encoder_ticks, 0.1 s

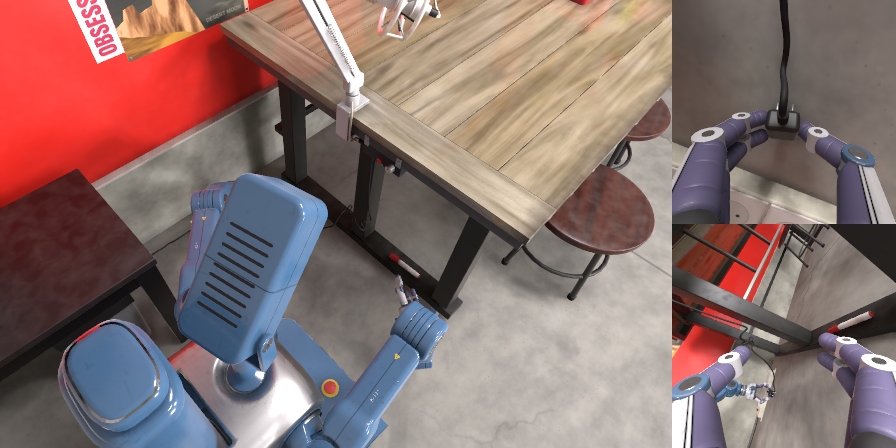R joints 120 -5 110 135 -78 -22, 608 -32 260, 66 74 -14, 30 -42 -86, 75, tips 0 -47 146, 12 46 147, -12 46 147. L joints 101 50 54 -2 -42 -28, 486 619 38, 9 -6 -99, -94 -34 -7, 30, tips 0 22 145, 12 -24 146, -12 -25 146. Torso joints 14. Camera -26 -311 1491, 43 40 -81, 71 -70 3
3409,1994,3297,3580,1166,1793,75,0,-47,146,12,46,147,-12,46,147,3202,2617,2663,2020,1571,1733,30,0,22,145,12,-24,146,-12,-25,146,14

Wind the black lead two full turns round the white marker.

3408,1994,3297,3580,1166,1793,76,0,-48,145,12,47,147,-12,46,147,3196,2615,2660,2027,1573,1729,15,0,-7,131,12,2,136,-12,0,137,14
